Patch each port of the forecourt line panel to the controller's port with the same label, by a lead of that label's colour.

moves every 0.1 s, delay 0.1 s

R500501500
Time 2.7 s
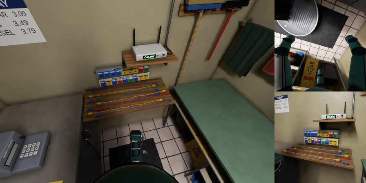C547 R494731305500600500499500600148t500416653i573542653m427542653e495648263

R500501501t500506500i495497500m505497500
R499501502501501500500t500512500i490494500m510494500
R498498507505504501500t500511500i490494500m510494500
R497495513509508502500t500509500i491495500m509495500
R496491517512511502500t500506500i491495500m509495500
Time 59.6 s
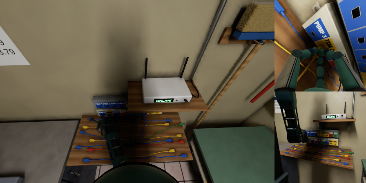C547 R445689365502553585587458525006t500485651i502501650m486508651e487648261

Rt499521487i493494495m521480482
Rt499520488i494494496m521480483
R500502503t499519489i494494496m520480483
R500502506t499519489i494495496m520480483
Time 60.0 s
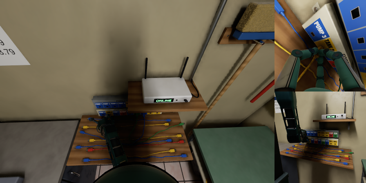C547 R445689365502553585587458525005t500485651i502501650m486508651e487648261

R500502508t499519488i495495496m520480483
R500502509t499519488i495495496m520480483
R500502510t499520488i495495497m520480483
R500502510t499519489i496495497m520480483
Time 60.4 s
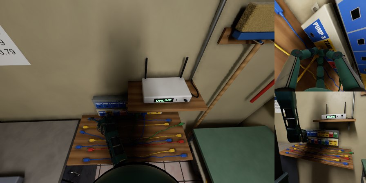C547 R445689367502553585587458525005t500485651i502501649m487508651e486647263

R500502510t499520489i496495498m520480483
R500502510t499520489i496495498m520480484
Rt499520489i496495498m520480484
Rt499520489i496496498m520479484
Rt499520489i496496498m520479484
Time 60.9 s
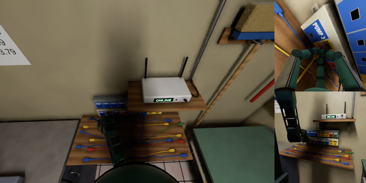C547 R445689368502554584587458525005t500485651i502501649m487508651e486647264

R500503507t499510495i498498499m511490493
R500503502t500500499i499500500m501500500
R500503499t500499500i501500500m499500500
R500502498t500499500i502501500m499501500
R500503495504500500500t500499500i503502500m499501500
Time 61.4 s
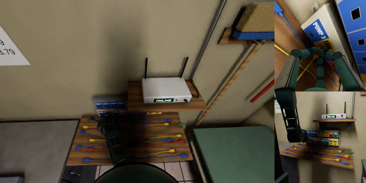C547 R445689366502553585587458525008t500483651i502501650m485509652e487647262

R501507489512499500500t500498499i503502500m498501499
R501511484517498500500t500497499i503502500m498501499
R500511483520497500500
R500510486520497500500t500501502i504502502m501499502
